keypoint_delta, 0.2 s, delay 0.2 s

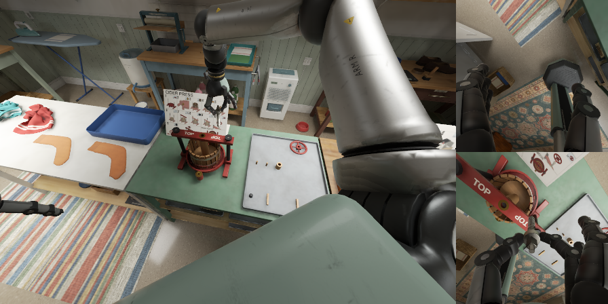R -40 426 547, 0 100 1, 81 0 59, 21, tips 0 -21 145, 23 78 145, 0 18 146, -23 78 145. L -483 376 61, -16 98 -14, 77 21 60, 126, tips 0 76 145, 23 -74 147, 0 -74 147, -23 -74 147. Base. Head -24 52. Camera 1593, 1 80 60, 100 -1 0

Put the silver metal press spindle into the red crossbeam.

R506498487513500509490500492t500517493i500500500m500475489r500500500 L506496491498500501499500501 B478422611
